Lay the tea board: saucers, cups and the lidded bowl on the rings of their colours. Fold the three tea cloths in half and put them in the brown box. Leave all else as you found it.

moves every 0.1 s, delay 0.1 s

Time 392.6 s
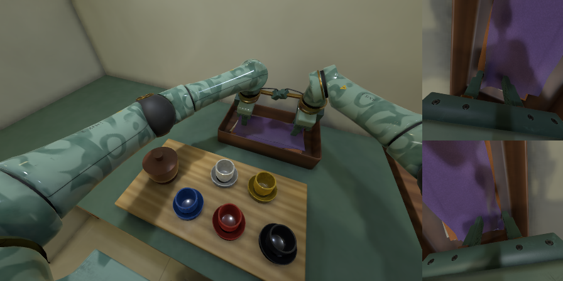C548 R577600361511596527536471589040e585547275 L535604376511596527464529411039e469554321 E522547

L499493498
L497488495
L494490489
L491496484
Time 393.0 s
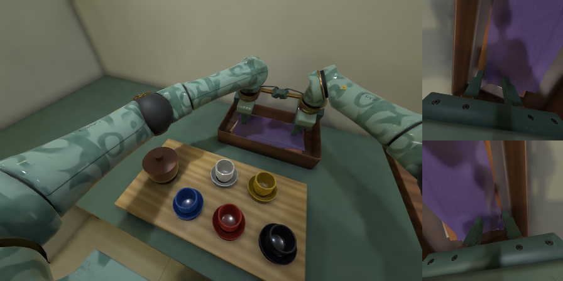C548 R577600361511596527536471589040e585547275 L535601375511596527464529411039e467554322 E522547

L490500483
L490501484
L493504489
L497507495
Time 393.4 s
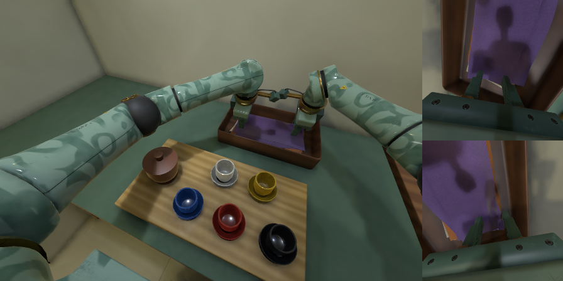C548 R577600361511596527536471589040e585547275 L530601369511596527464529411039e460556324 E522547

L500506498
hold
hold
hold
hold
